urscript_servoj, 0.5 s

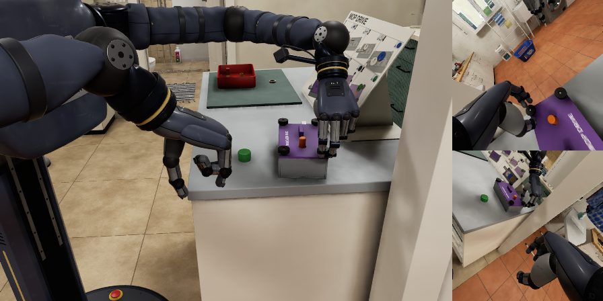R joints 99 54 -94 127 77 -57 32, 451 -106 1006, 0 0 -100, 69 72 0, 27, tips 15 17 124, 15 75 125, 6 43 74, -10 41 66, -21 39 59. L joints 85 46 -86 82 111 -61 -44, 592 179 950, 0 1 -100, -29 96 1, 30, tips 15 -24 124, 24 -70 125, 6 -68 124, -10 -41 59, -22 -40 54. Torso joints 672. Base. Camera 656 -509 1286, -34 83 -45, 93 36 -4
servoj([1.7255, 0.9495, -1.6449, 2.2150, 1.3481, -0.9875, 0.5556]) # right
rq_move(184) # right
set_thumb([0.015, 0.017, 0.124]) # right
set_index([0.015, 0.075, 0.125]) # right
set_middle([0.006, 0.043, 0.074]) # right
set_ring([-0.010, 0.041, 0.066]) # right
set_little([-0.021, 0.039, 0.059]) # right
servoj([1.4807, 0.7946, -1.5086, 1.4252, 1.9325, -1.0679, -0.7609]) # left
rq_move(176) # left
set_thumb([0.015, -0.024, 0.124]) # left
set_index([0.024, -0.070, 0.125]) # left
set_middle([0.006, -0.068, 0.124]) # left
set_ring([-0.010, -0.041, 0.059]) # left
set_little([-0.022, -0.040, 0.054]) # left
set_torso([0.672])
set_base([0.000, 0.000, 0.0000])

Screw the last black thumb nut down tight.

servoj([1.7285, 0.9494, -1.6503, 2.2146, 1.3474, -0.9847, 0.5562]) # right
set_thumb([0.015, 0.018, 0.124]) # right
set_middle([0.006, 0.043, 0.073]) # right
set_little([-0.021, 0.038, 0.059]) # right
servoj([1.5505, 0.8845, -1.6249, 1.7659, 1.2637, -0.9141, 0.4814]) # left
rq_move(171) # left
set_middle([0.007, -0.070, 0.125]) # left
set_ring([-0.010, -0.041, 0.064]) # left
set_little([-0.022, -0.040, 0.058]) # left
set_base([0.000, 0.000, 0.0004])
